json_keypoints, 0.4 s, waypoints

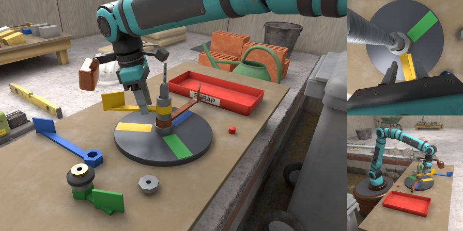R 789 -123 291, -20 -15 -97, -59 81 0, 42. Base. Camera 346 300 618, 55 -67 -50, -76 -65 3
{"arm": {"points": [813.4, -104.7, 407.3, 807.4, -147.5, 291.1, 771.0, -97.5, 291.0]}, "base": [0.0, 0.0, 0.000]}

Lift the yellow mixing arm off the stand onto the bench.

{"arm": {"points": [813.3, -105.0, 406.9, 795.0, -130.8, 290.7, 783.2, -114.6, 290.7]}, "base": [0.0, -0.1, 0.000]}
